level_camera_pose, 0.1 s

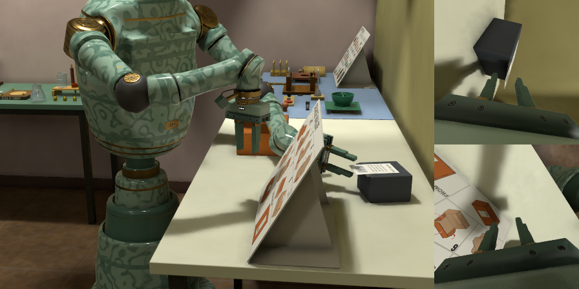R 71 458 1467, 0 100 0, -77 0 63, 38. L 350 532 1513, 79 18 -59, 15 -98 -11, 38. Base. Camera 610, -1 29 96, 100 2 0
R518614617500600500423500563038 L587633628579518441515402489038 B500500500

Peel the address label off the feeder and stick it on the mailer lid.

L588633628579518441514402489038
